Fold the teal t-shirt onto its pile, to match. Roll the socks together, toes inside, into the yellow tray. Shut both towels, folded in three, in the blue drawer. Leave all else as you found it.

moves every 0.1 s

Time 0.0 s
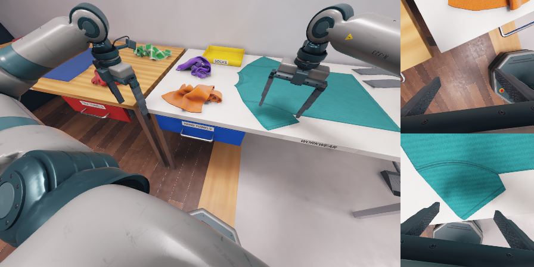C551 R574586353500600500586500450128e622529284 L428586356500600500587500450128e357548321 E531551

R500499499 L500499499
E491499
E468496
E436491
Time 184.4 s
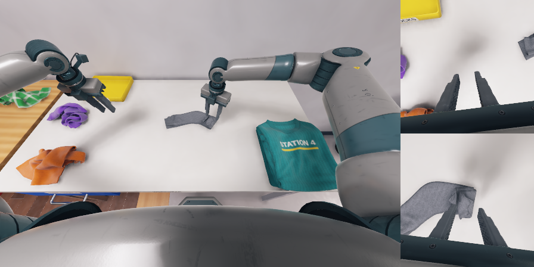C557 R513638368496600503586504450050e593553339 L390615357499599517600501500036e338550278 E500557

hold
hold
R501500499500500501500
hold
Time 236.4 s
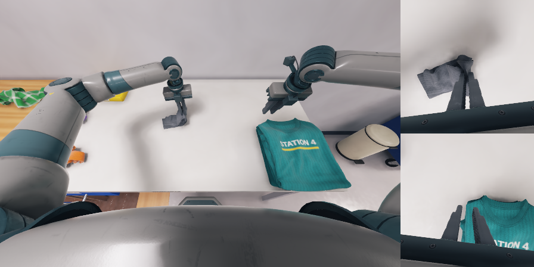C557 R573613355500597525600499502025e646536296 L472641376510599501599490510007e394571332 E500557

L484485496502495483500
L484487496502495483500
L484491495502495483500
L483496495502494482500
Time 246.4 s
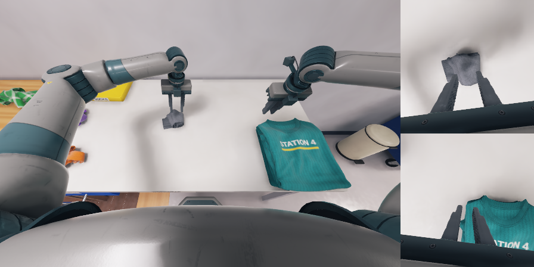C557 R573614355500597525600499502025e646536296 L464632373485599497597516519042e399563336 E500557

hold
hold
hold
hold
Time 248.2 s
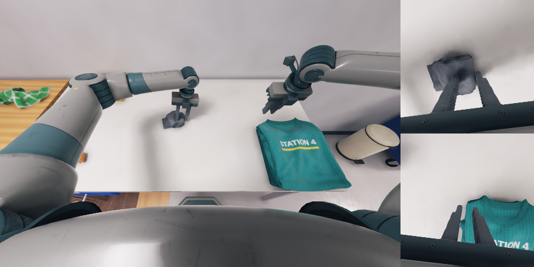C557 R573613355500597525600499502025e646536296 L468649372476597496596524515039e409571337 E500557

hold
hold
hold
L498500499
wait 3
L499499499
hold
L499500499
L499501499
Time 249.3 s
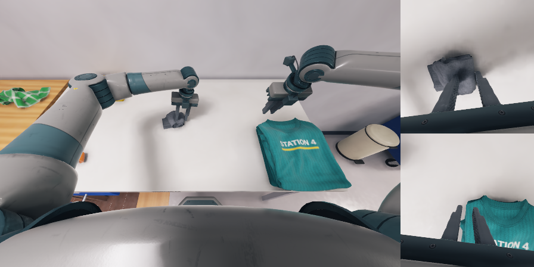C557 R573613355500597525600499502025e646536296 L468649372476597496596524515039e408571337 E500557

L499503499
L499503499
L499503499
hold
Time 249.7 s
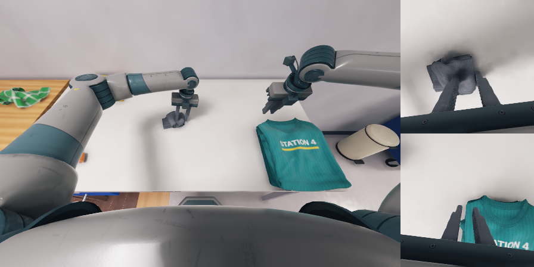C557 R573613355500597525600499502025e646536296 L468650372476597496596524515039e409572337 E500557

L499502499
L499502499500500500494
L498502499
L498501499500500500496
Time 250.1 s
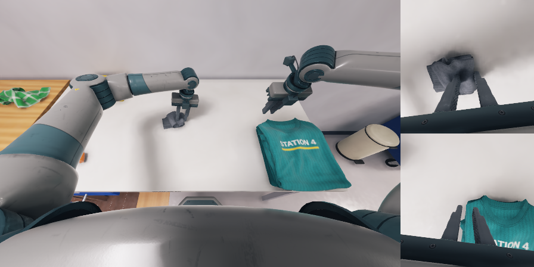C557 R573613355500597525600499502025e646536296 L468650372476597496596525515030e409572337 E500557

L497502499
L497502499500500499494
L496502499
L496502498500500499495
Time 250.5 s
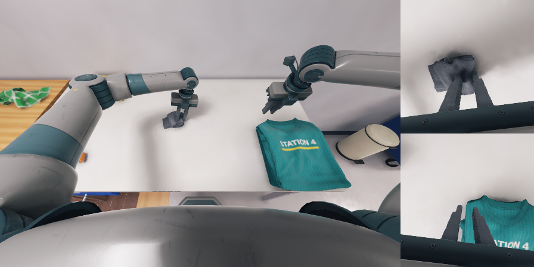C557 R573613355500597525600499502025e646536297 L467650372476597496596525515020e408572337 E500557

L496503498
L496503498500501500495
L495502498
L495502498500500500494
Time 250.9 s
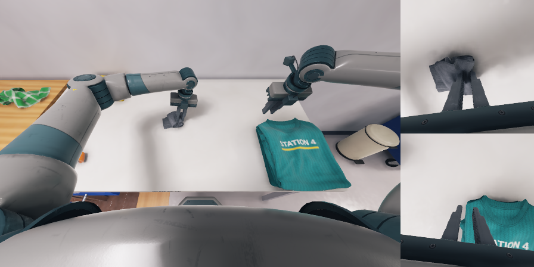C557 R573613355500597525600499502025e646536297 L466650372476597496596525515012e407572337 E500557

L495503498
L495503498500500499494
L495503498500500499494
L494503498
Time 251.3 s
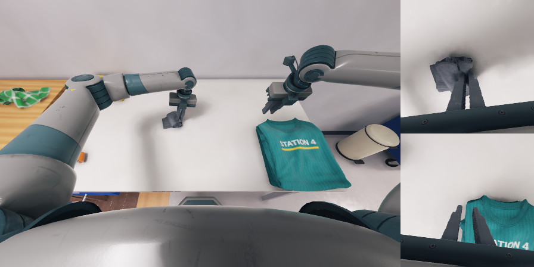C557 R573613355500597525600499502025e646536297 L465650372476597497596524515008e406572337 E500557

L495503498500500500500
hold
hold
L497502499
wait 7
L497498499500500497500
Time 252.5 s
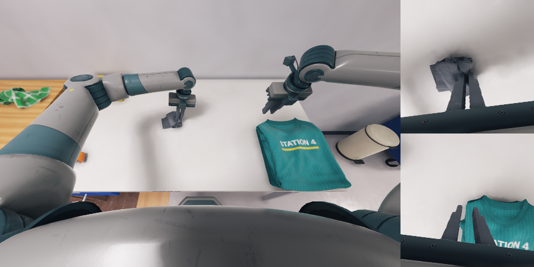C557 R573613355500597525600499502025e646536297 L465650372476597497596524515008e405572336 E500557

L494495498501499495500
L491491498501499490500
L489487497502499487500
L487483497502498485500
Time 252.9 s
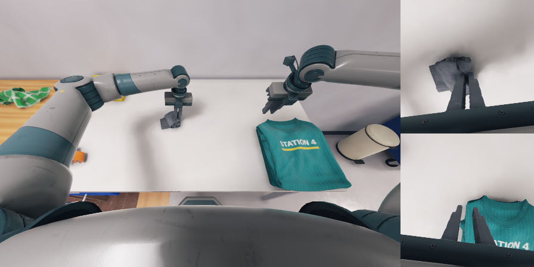C557 R573613355500597525600499502025e646536296 L463648371485599498597516516008e398571334 E500557

L487482497503498484500
L487482497503498484500
L486482497503498483500
L485482496503498483500
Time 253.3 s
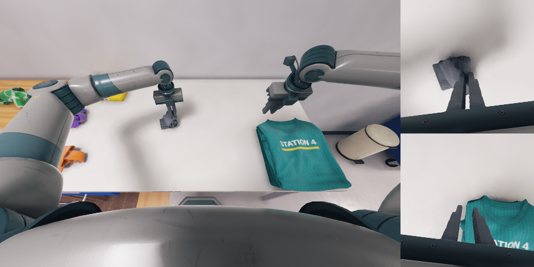C557 R574613355500597525600499502025e646536296 L459642371502600501598497518007e384571327 E500557

L484483496503498483500
L484485496503498483500
L484487496503498482500
L484492495503498482500
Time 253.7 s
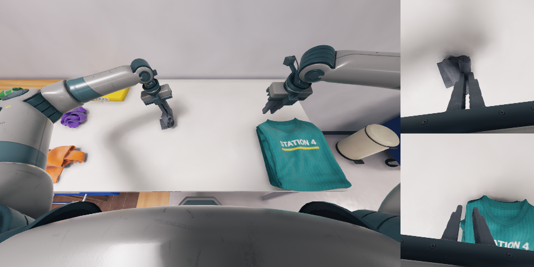C557 R574613355500597525600499502025e647536296 L454637370521598505596478520007e370572317 E500557

L484496495503498483500
L483502495504498483500
L483506496504497483500
L483510495504497483500
